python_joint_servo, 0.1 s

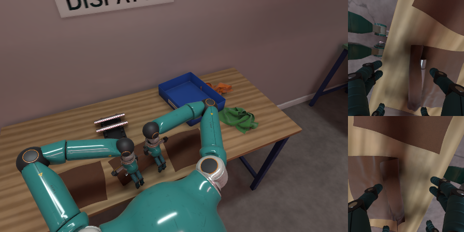R joints 102 63 -63 135 97 -93 -94, 347 -123 62, 1 0 -100, -99 -16 -1, 101, tips 0 -59 145, 12 59 146, -12 58 146. L joints 128 43 -86 125 -78 76 116, 329 3 64, 2 0 -100, 99 16 2, 100, tips 0 59 145, 12 -58 146, -12 -58 146. Torso joints 411. Base. Camera -181 104 977, 58 -37 -72, -53 -85 1
right.servo_j([1.775, 1.105, -1.094, 2.353, 1.695, -1.624, -1.646])
right.gripper.move(0.101)
right.move_thumb(0.000, -0.059, 0.145)
right.move_index(0.012, 0.059, 0.146)
right.move_middle(-0.012, 0.058, 0.146)
left.servo_j([2.228, 0.756, -1.497, 2.180, -1.358, 1.332, 2.029])
left.gripper.move(0.100)
left.move_thumb(0.000, 0.059, 0.145)
left.move_index(0.012, -0.058, 0.146)
left.move_middle(-0.012, -0.058, 0.146)
torso.move(0.411)
base.move(0.000, 0.000, 0.000)

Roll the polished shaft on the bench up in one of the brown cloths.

right.servo_j([1.774, 1.106, -1.097, 2.364, 1.641, -1.617, -1.640])
right.gripper.move(0.100)
right.move_thumb(0.000, -0.059, 0.146)
right.move_middle(-0.012, 0.059, 0.146)
left.servo_j([2.241, 0.752, -1.512, 2.187, -1.405, 1.339, 2.049])
left.move_thumb(0.000, 0.059, 0.146)
left.move_index(0.012, -0.058, 0.147)
left.move_middle(-0.012, -0.058, 0.147)
